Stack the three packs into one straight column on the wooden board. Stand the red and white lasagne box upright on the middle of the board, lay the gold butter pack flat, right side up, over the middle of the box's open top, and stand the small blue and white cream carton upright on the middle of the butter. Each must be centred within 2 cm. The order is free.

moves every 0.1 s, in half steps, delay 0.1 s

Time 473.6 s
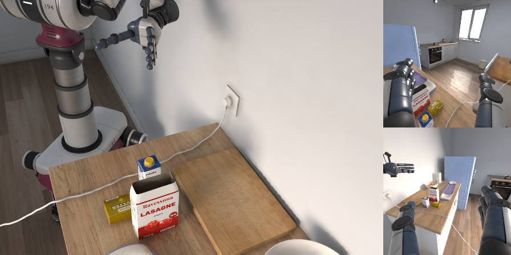C541 R350620485569507428428490431126t500425645i523574647m500574647r477574647e254581571 L463618459462507408408502538126t500576645i523426647m500426647r477426647e439550517

hold
L502500499
L505502493496498497500
L513502482494494492500e511504494
L524504467489488488500e518504495
L533506456487484484500e525506491
L542508446484480482500e532510488
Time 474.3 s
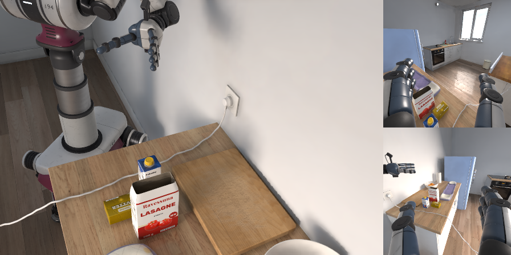C541 R350620485569507428428490431126t500425645i523574647m500574647r477574647e254581571 L466619455466505406406509534126t500576645i523426647m500426647r477426647e441551516

L552510439482474478500e537514485
L558514434483466475500e544516484
L564516428483460475500e548518484
L568520428486454478500e552522484
L572528431492448481500e555526485
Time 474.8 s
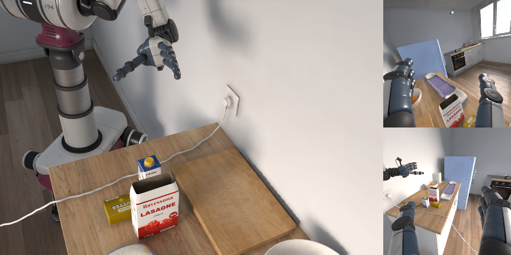C541 R350619485569507428428490431126t500425645i523574647m500574647r477574647e254581571 L481621439491493401405532506126t500576645i523426647m500426647r477426647e452555512

L573536437500446487500e558530486
L572548444507444492500e558534486
L565558452515444499500e559536487
L555572462524446508500e558538490
L539582471530452518500e557540493
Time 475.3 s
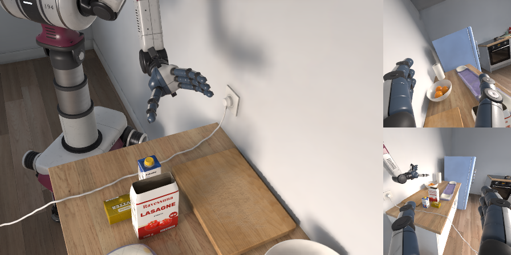C541 R350620485569507428428490431126t500425645i523574647m500574647r477574647e254581571 L501632423537493408417543463126t500576645i523426647m500426647r477426647e468564508

L519588476534460527500e555542496
L499590480538468534500e553542497
L480586483538478539500e549542499
L463578485537486544500e546540501
L450566483531494547500e543540505
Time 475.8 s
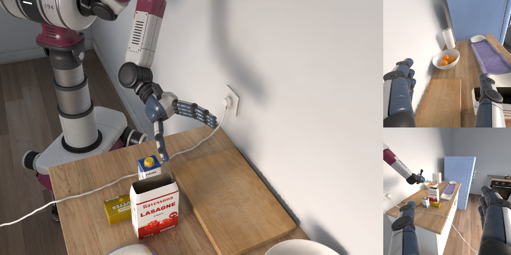C541 R350619485569507428428490431126t500425645i523574647m500574647r477574647e254581571 L505656417563532429423537448126t500576645i523426647m500426647r477426647e482575506

L442552480524500546500e539538505
L439538482519504544500e532534506
L442522483514508540500e529528508
L448512482509508534500e526526507
L459504486505508527500e521522505
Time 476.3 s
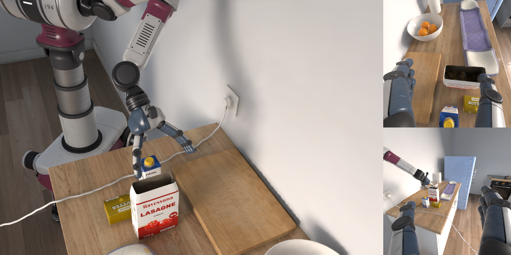C541 R350620485569507428428490431126t500425645i523574647m500574647r477574647e254581571 L490669412542568440412514454126t500576645i523426647m500426647r477426647e491585507

L469502489502506521500e514514506
L480498492500504513500e509510504
L492500497501502506500
hold
hold
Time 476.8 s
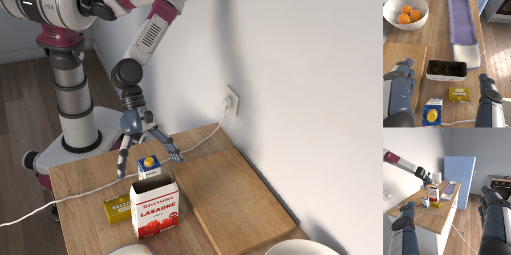C541 R350620485569507428428490431126t500425645i523574647m500574647r477574647e254581571 L482670409528575440409500458126t500576645i523426647m500426647r477426647e495588508

L500508496
L497518490
L502534486
L505548484
L508550485
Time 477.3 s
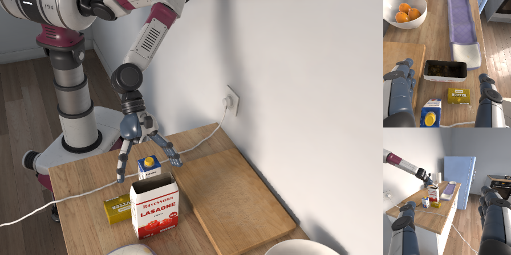C541 R350620485569507428428490431126t500425645i523574647m500574647r477574647e254581571 L482674408528576441409500458126t500576645i523426647m500426647r477426647e493590505

L507544487
L504532491
L502522495
L501510497
hold
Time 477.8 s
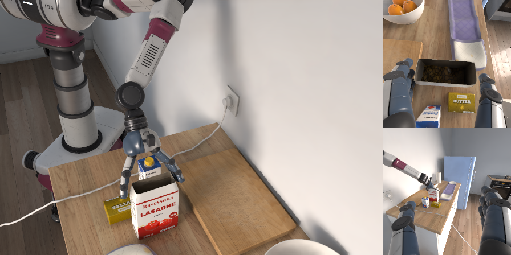C541 R350620485569507428428490431126t500425645i523574647m500574647r477574647e254581571 L484684404528576441409500458126t500576645i523426647m500426647r477426647e492595500

L500500500
hold
Lt500496500i500504500m500504500r500504500
Lt500495500i500505500m500505500r500505500
Lt500495500i500505500m500505500r500501500
Lt500496500i500504500m500505500r500498500
Lt500497500i500504500m500499500
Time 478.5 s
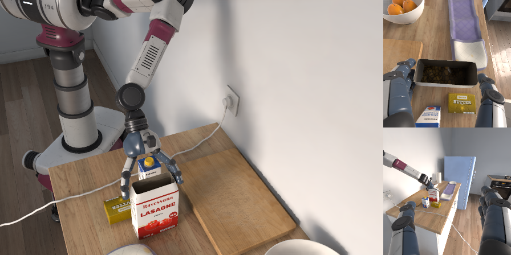C541 R350620485569507428428490431126t500425645i523574647m500574647r477574647e254581571 L484685404528575440409500458121t500570645i523432647m500431646r477427646e492595500

Lt500497500i500504500m500499501
Lt500497500i500504500m500500501
Li500499499m500501500
Lt500498500i500499500m500500499
hold
Lt500498499
hold
Lt500499501i500503501m500504502r500503501
Lt500487503i500509502m500511503r500509503
Lt500475504i500515503m500516504r500516505
Lt500471502i500516502m500517503r500516504
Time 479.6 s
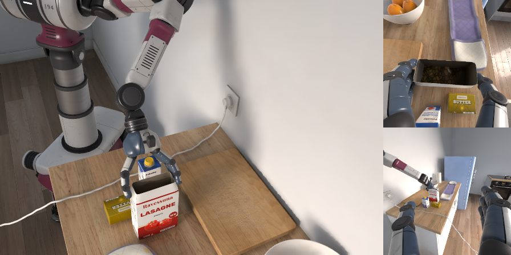C541 R350620485569507428428490431126t500425645i523574647m500574647r477574647e254581571 L484684404528575440409500458115t500564646i523435647m500431647r477428647e492595500

Lt500472502i500516502m500516503
Lt500472501
hold
Lm500515503
hold
L501502497
L501492497
L500480500500496500500
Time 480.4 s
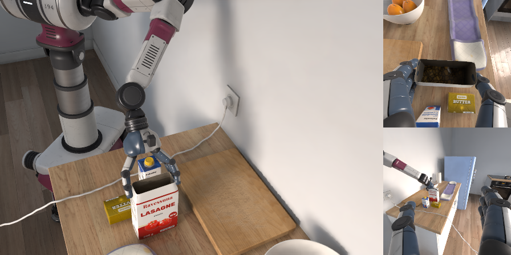C541 R350620485569507428428490431126t500425645i523574647m500574647r477574647e254581571 L484684404527576440409500458110t500562647i523437647m500433647r477431648e492595500

L503456501499490498500
L509438504499484498500
L527436513500476500500
L548450522500468500500
L564470527500466500500
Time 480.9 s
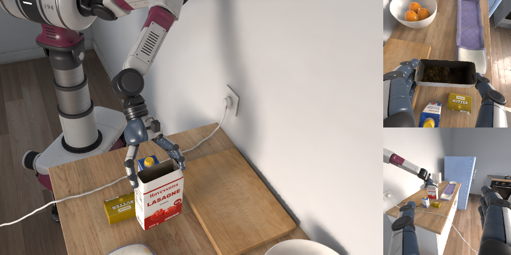C541 R350620485569507428429491431126t500425645i523574647m500574647r477574647e254581571 L488672406536576445416500445110t500561647i523438647m500434647r477431648e491590503

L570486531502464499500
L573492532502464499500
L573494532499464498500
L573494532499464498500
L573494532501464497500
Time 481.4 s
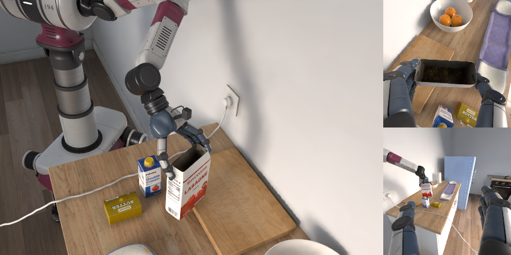C541 R350620485569507428429490431126t500425645i523574647m500574647r477574647e254581571 L508670415551576459438499421110t500561647i523438647m500434647r477431648e494589507

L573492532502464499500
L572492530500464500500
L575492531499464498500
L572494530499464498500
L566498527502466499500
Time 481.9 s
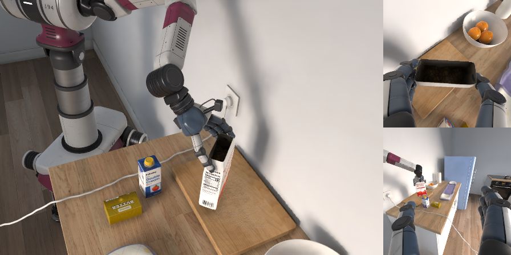C541 R350620485569507428429490431126t500425645i523574647m500574647r477574647e254581571 L528669423562576479468500405110t500561647i523438647m500434647r477431648e497591508

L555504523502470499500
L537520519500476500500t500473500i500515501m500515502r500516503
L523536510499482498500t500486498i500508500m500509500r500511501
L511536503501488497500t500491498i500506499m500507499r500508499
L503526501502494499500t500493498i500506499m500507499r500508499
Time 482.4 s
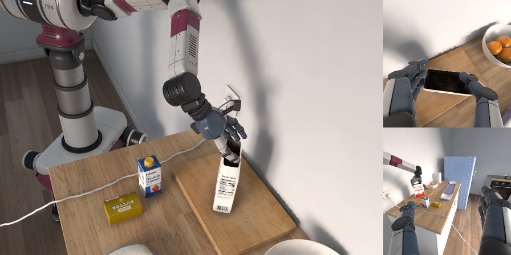C541 R350619485569507428428490431126t500425645i523574647m500574647r477574647e254581571 L539673429565575493490500400066t500534647i523455649m500450650r477446651e496596505

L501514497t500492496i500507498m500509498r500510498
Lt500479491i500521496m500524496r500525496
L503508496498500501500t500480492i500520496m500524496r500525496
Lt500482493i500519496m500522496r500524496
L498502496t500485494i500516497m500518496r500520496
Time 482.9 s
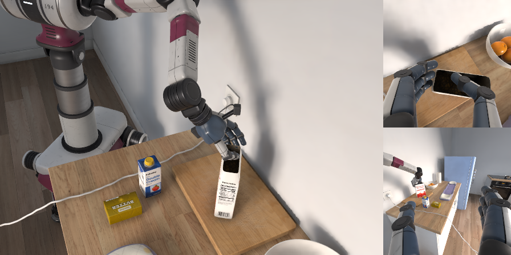C541 R350620485569507428428490431126t500425645i523574647m500574647r477574647e254581571 L540675429566575495492501400025t500514639i523476645m500472646r477466646e496597503

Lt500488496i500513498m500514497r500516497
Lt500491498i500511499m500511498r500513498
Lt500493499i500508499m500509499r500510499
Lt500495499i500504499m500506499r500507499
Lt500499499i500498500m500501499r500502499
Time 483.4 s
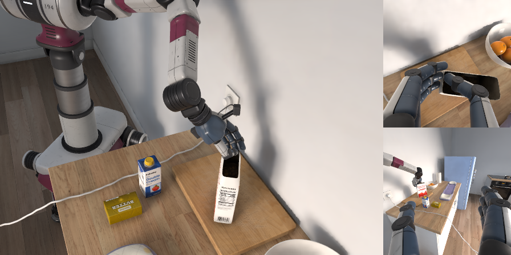C541 R350619485569507428428490431126t500425645i523574647m500574647r477574647e254581571 L539675429566575495492500400000t500503637i523493642m500485644r477480645e496597503

Lt500501499i500494501m500498499r500498499
Lt500503499i500493501m500497499r500497499
Lt500504500i500494501m500496500r500496500
Lt500505500i500494500m500495500r500496500
Lt500521505i500484502m500486502r500485501
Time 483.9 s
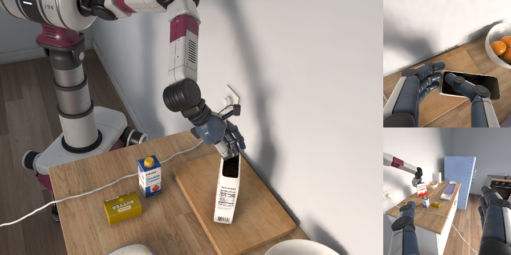C541 R350620485569507428428490431126t500425645i523574647m500574647r477574647e254581571 L539675428565575495492500400006t500506637i523486643m500482643r477477644e496597503

Lt500532508i500476503m500477503r500477502
Lt500537507i500469503m500471503r500472502
Lt500541504i500471501m500473501r500471501
Lt500545498i500469500m500472500r500471500
Lt500545494i500472500m500474500r500483501
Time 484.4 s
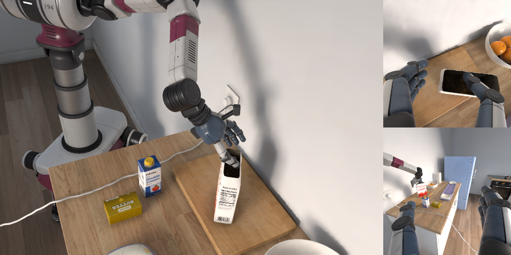C541 R350620485569507428428490431126t500425645i523574647m500574647r477574647e254581571 L539675428565575495492500400082t500548646i523450647m500448647r477442647e496597503

Lt500530495r500492500
Lt500514497r500496500
Lt500502499
Lt500498501i500499500
Lt500496502
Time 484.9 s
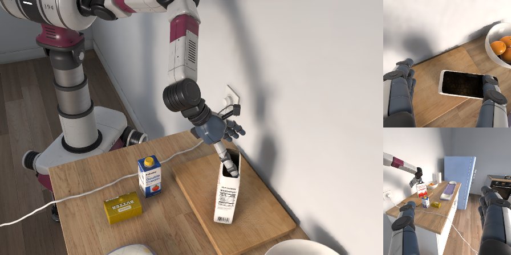C541 R350620485569507428428490431126t500425645i523574647m500574647r477574647e254581571 L539675428565575495492500400126t500582642i523426647m500426647r477426647e496597503

Lt500495503
L501498502t500494503
L498490501
L496480500t500495502
L491464500
L483450498t500498501
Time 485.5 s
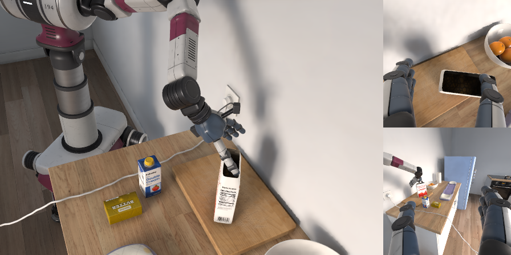C541 R350620485569507428428490431126t500425645i523574647m500574647r477574647e254581571 L539673428565575495492500400126t500576645i523426646m500426647r477426647e496596504

L470456482500504500500t500501500
L461470464498506501500
L463486459498508501500
L469496462500508500500
L476500472500506500500
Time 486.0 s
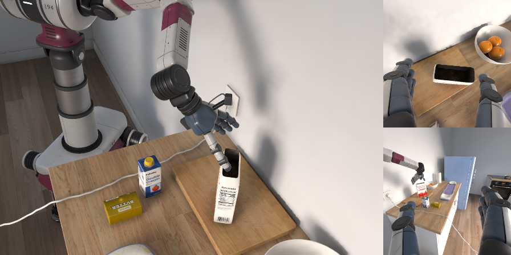C541 R350620485569507428428491431126t500425645i523574647m500574647r477574647e254581571 L531664422565576492488499401126t500576645i523426646m500426647r477426647e492592502

L485500481498504501500
L493500490
hold
hold
hold
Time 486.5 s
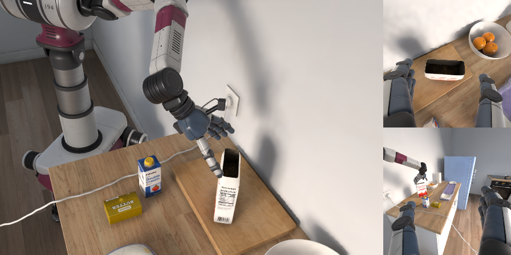C541 R350620485569507428428490431126t500425645i523574647m500574647r477574647e254581571 L527664418564576489485499401126t500576645i523426646m500426647r477426647e489593499

L504512503
L508528503502498499500
L515548499
L518562495
L519564497
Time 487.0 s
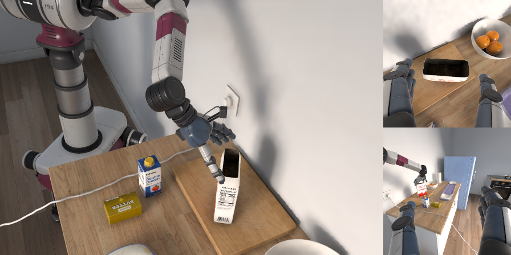C541 R350620485569507428428490431126t500425645i523574647m500574647r477574647e254581571 L530672418565576490486500401126t500576645i523426646m500426647r477426647e489596497

L517556498500500500500
L512540498
L507526501
L504512500
Lm500501500
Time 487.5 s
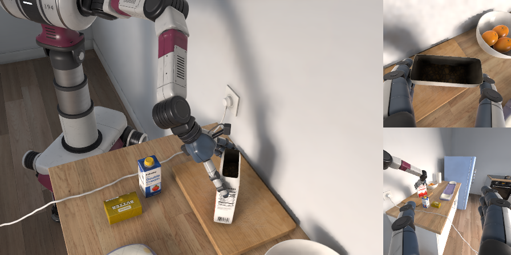C541 R350620485569507428428490431126t500425645i523574647m500574647r477574647e254581571 L533683418565575491486500401126t500576645i523426646m500425647r477426647e488603494

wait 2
Lt500495500i500505500r500505500
hold
Lt500495500i500505500
Lt500497500i500505500r500498500
Lt500497500i500501500
Lt500497500r500498500
hold
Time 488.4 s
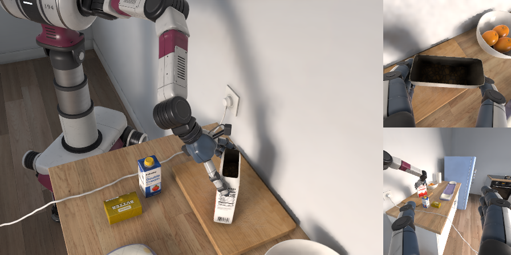C541 R350620485569507428428490431126t500425645i523574647m500574647r477574647e254581571 L533683418565575491486500401125t500569645i523431646m500426647r477427647e488603494

Lt500492503i500508502m500506502r500505502
Lt500481504i500515503m500512504r500511503
Lt500470504i500520504m500518505r500517504
Lm500515504r500514503
L500502500t500471503i500519503r500513503
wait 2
L500492500
L502484504
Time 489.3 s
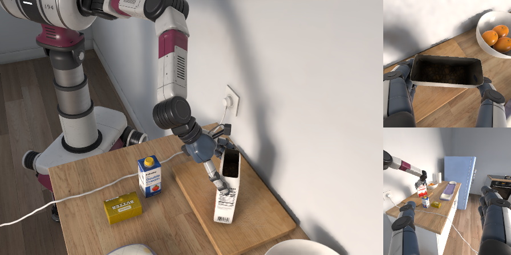C541 R350620485569507428428490431126t500425645i523574647m500574647r477574647e254581571 L533683417565575490486500401116t500565647i523433647m500431648r477432648e488603494

L509480518500498500500
L519480535500494500500
L521484545500494500500
L520494543500494500500
L515500533
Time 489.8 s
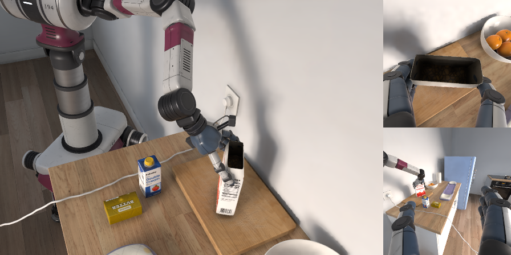C541 R350620485569507428429490431126t500425645i523574647m500574647r477574647e254581571 L537680424565576492489500401116t500565647i523434647m500431648r477432648e493600499

L511500521502496499500
hold
L499496503
hold
hold
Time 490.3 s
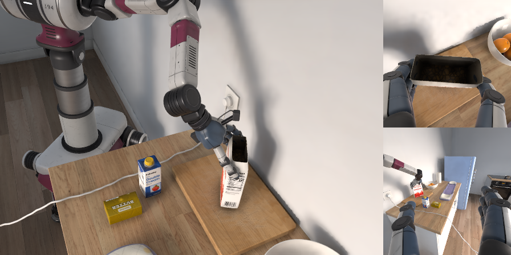C541 R350620485569507428428490431126t500425645i523574647m500574647r477574647e254581571 L539680429565576495491500400116t500565647i523434647m500431648r477432648e496599503

hold
hold
hold
L498494501499500498500
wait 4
L498500501
L498504501
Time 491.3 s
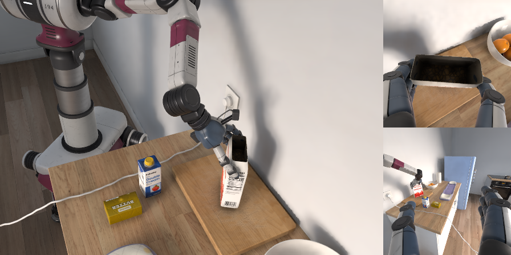C541 R350620485569507428428490431126t500425645i523574647m500574647r477574647e254581571 L539680429566575494491500400116t500565647i523434647m500431648r477432648e496599503

L498506501i500518503m500511503r500514503
L499504498
L497504499
L498506501
L498506501
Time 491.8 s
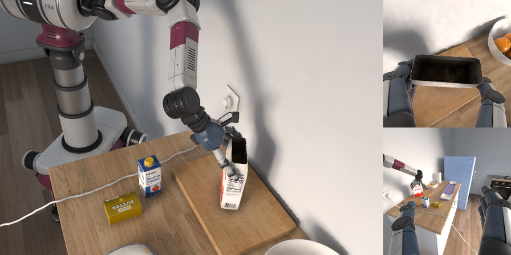C541 R350620485569507428428490431126t500425645i523574647m500574647r477574647e254581571 L539682429566575494491500400116t500565647i523434647m500431648r477432648e496600502

L498506501
L500510500
L500498500
L503496501
hold
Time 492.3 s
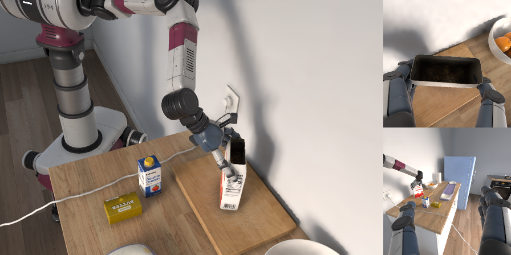C541 R350620485569507428428490431126t500425645i523574647m500574647r477574647e254581571 L539682429566575494491500400116t500565647i523434647m500431648r477432648e495600502

hold
hold
hold
L500502500t500485502i500510502m500506502r500508502
Lt500499500i500501500m500501500r500501500
L500502500t500501500i500499500m500499500r500499500
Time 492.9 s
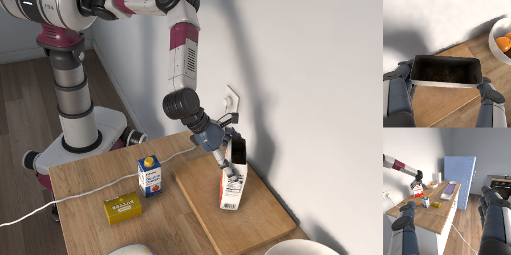C541 R350619485569507428428490431126t500425645i523574647m500574647r477574647e254581571 L539682429566575494491500400116t500565647i523434647m500431648r477432648e496600502

Lt500502500i500498500r500498500
Lt500502501i500497501
L500500500t500502501i500497501
L491494500m500502501r500501501
L480486501t500500501
L463472503m500502501
